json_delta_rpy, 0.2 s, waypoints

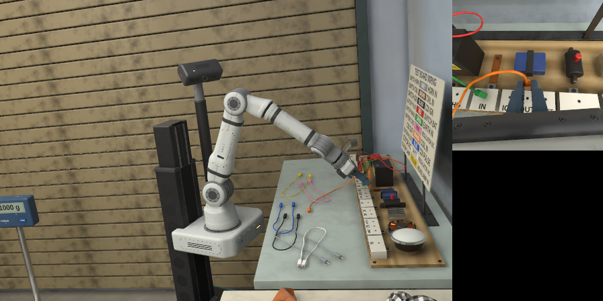R 653 146 905, 62 33 -71, 47 -88 0, 11. Base. Camera 1146 -1566 1534, -53 81 -25, 85 51 -12

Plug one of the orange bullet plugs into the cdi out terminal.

{"arm": {"position": {"x": -10.2, "y": -3.1, "z": -6.0}, "rotation": {"roll": -0.1, "pitch": 0.0, "yaw": 0.1}, "grip": 0.00}, "base": {"forward": 0.3, "left": 0.0, "turn_left": 0.0}}
